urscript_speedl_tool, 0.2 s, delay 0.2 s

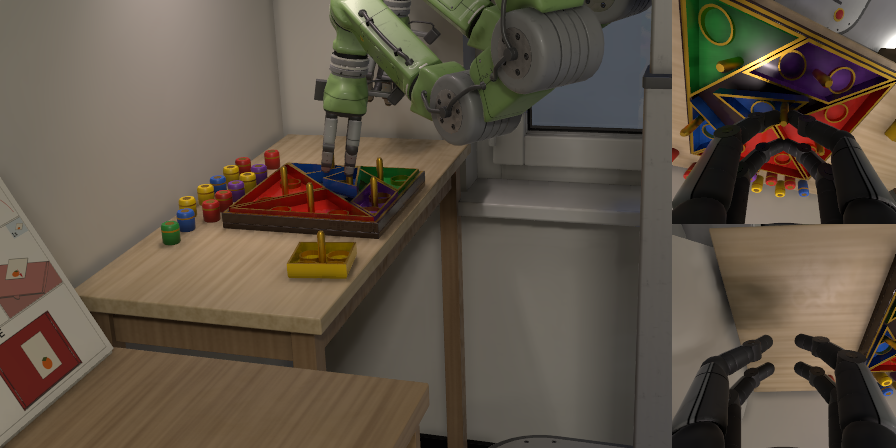R 55 487 2008, -16 98 6, -35 0 -94, 24, tips 18 -20 146, 18 20 146, -18 20 146, -18 -20 146. L -30 526 1709, -17 99 0, -1 0 -100, 4, tips 19 10 146, 18 -11 147, -18 -5 145, -18 5 145. Base. Camera 1340, -2 34 94, 100 6 0

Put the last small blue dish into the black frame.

speedl(in_tool([0.000, 0.000, 0.000, 0.00, 0.00, 0.00]), a=5) # right
rq_move(206) # right
set_thumb([0.000, 0.000, 0.000]) # right
set_index([0.000, 0.000, 0.000]) # right
set_middle([0.000, 0.000, 0.000]) # right
set_ring([0.000, 0.000, 0.000]) # right
speedl(in_tool([0.002, 0.060, -0.002, 0.10, 0.00, 0.54]), a=5) # left
rq_move(255) # left
set_thumb([0.000, 0.000, 0.000]) # left
set_index([0.000, 0.000, 0.000]) # left
set_middle([0.000, 0.000, 0.000]) # left
set_ring([0.000, 0.000, 0.000]) # left
set_base([0.000, 0.000, 0.00])
